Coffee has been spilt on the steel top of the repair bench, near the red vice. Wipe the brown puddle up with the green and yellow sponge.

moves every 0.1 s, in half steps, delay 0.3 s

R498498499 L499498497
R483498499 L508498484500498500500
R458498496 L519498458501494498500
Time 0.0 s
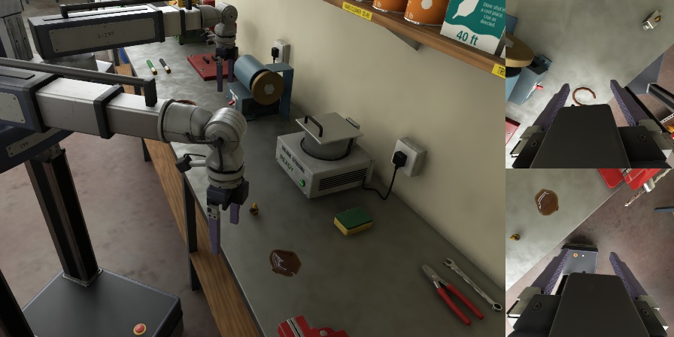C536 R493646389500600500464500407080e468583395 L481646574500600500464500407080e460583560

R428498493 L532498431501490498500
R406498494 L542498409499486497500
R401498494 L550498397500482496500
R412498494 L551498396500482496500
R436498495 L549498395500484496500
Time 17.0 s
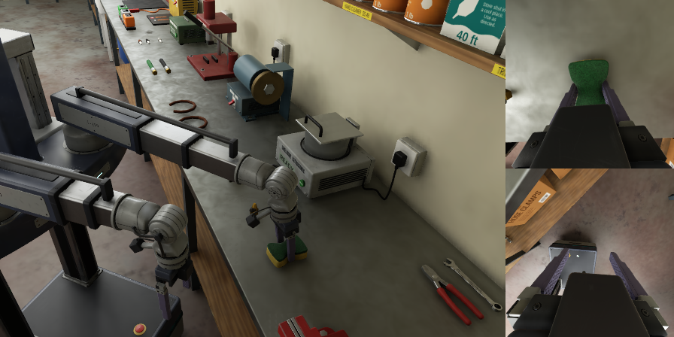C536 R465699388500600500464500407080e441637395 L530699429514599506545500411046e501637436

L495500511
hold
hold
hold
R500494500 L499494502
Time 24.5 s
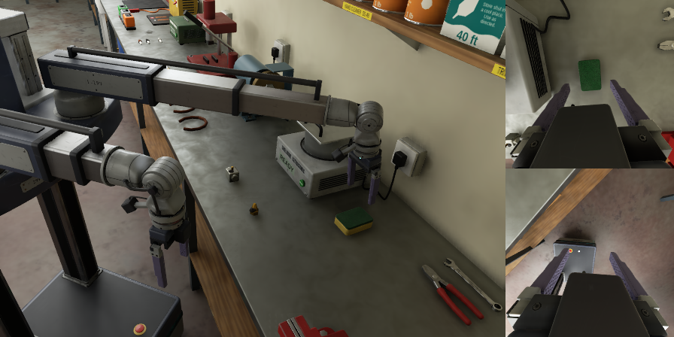C536 R465671388500600500464500407080e441608395 L583670459513599507545500411080e550608461

hold
hold
hold
hold
hold
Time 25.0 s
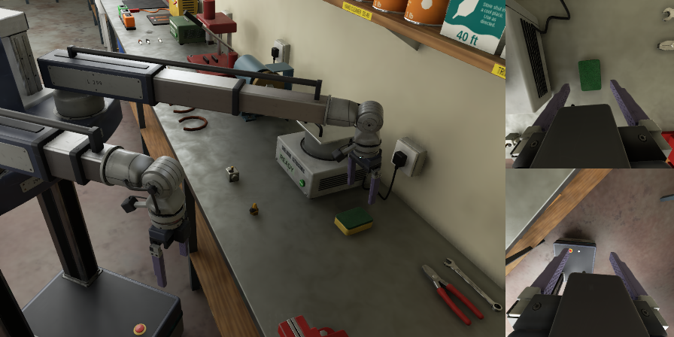C536 R465671388500600500464500407080e441608395 L583670459513599507545500411080e550608461

hold
hold
hold
hold
hold
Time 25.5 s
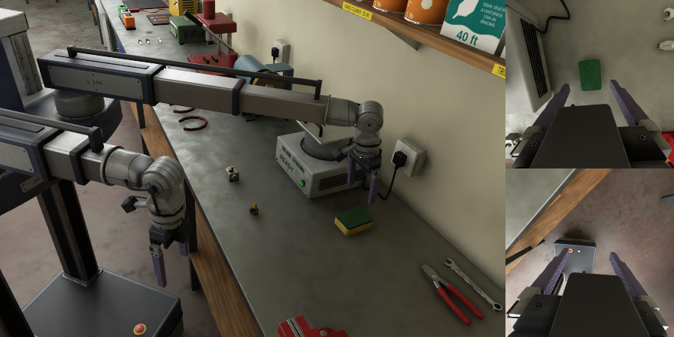C536 R465671388500600500464500407080e441608395 L583670459513599507545500411080e550608461

hold
hold
hold
hold
hold
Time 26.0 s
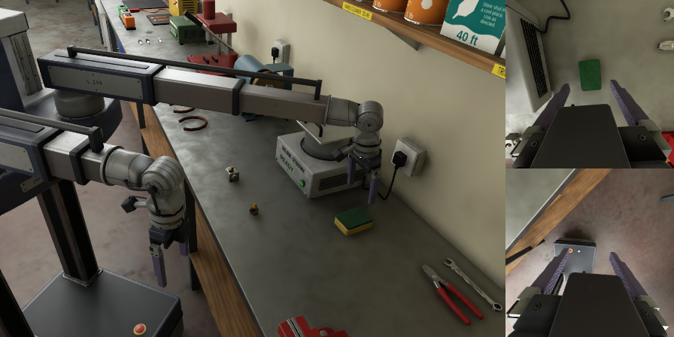C536 R465671388500600500464500407080e441608395 L583670459513599507545500411080e550608461

done
